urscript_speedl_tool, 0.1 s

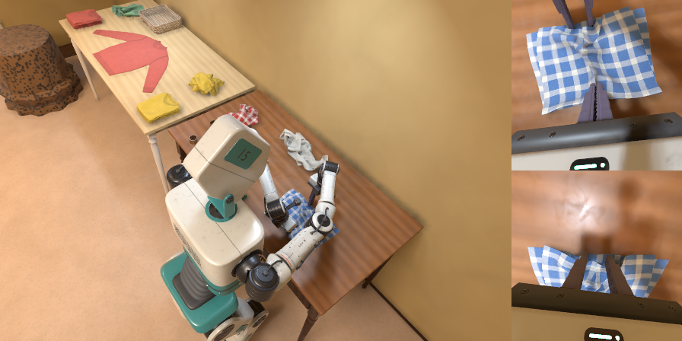R 319 1318 883, -10 99 -7, 60 0 -80, 38. L 194 1299 764, 32 91 25, 60 1 -80, 2. Base. Camera 2118, 3 77 64, 100 -3 0

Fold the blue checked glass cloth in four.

speedl(in_tool([0.001, 0.000, 0.015, 0.00, 0.00, 0.00]), a=5) # right
rq_move(179) # right
speedl(in_tool([0.000, 0.000, 0.000, 0.00, 0.00, 0.00]), a=5) # left
rq_move(245) # left
set_base([0.000, 0.000, 0.00])
